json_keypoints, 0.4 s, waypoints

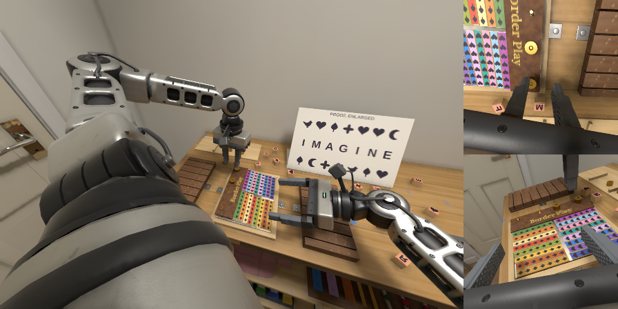R 334 219 86, -50 79 -34, 84 54 0, 110. L 312 419 82, 0 0 -100, -50 87 0, 32. Base. Head 57 38. Camera 87 72 434, 43 66 -62, 84 -54 0
{"right": {"points": [394.8, 124.3, 126.9, 279.6, 184.5, 85.5, 389.3, 254.3, 85.7]}, "left": {"points": [311.4, 418.9, 201.5, 298.6, 441.1, 81.5, 324.5, 396.1, 81.6]}, "base": [0.0, 0.0, 0.000], "head": [0.995, 0.663]}

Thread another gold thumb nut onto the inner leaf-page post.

{"right": {"points": [394.9, 124.3, 126.8, 279.6, 184.5, 85.4, 389.3, 254.3, 85.6]}, "left": {"points": [333.8, 454.2, 197.1, 311.9, 468.9, 77.2, 354.4, 439.1, 77.0]}}
